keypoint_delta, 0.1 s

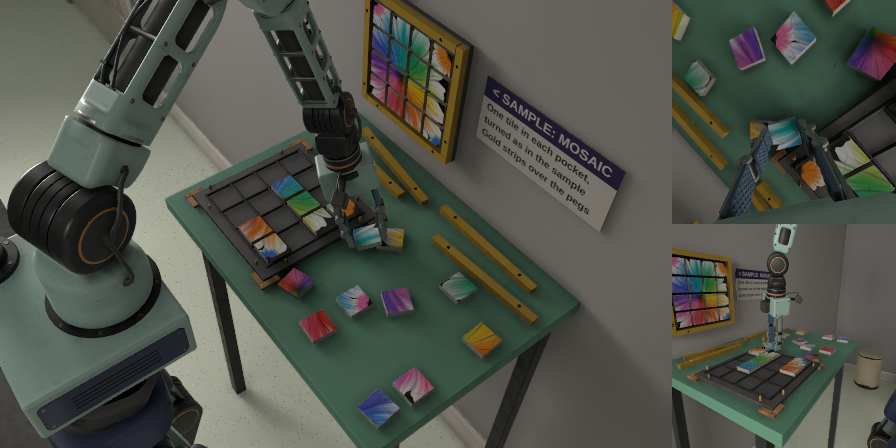R 55 999 854, 23 97 -4, -96 22 -15, 46. Base. Camera 1035, 0 75 66, 100 0 0

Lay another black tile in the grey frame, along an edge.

R499497500491502499509498501 B500500500
